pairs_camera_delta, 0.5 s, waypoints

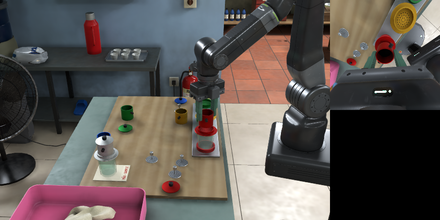R 140 15 1226, 2 88 47, 85 -26 46, 49. Base. Camera 748, -2 -88 -47

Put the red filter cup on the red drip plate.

position x=+2 y=+16 z=+9 grip=-10 | base forward=+0 left=+0 turn_left=+0.0
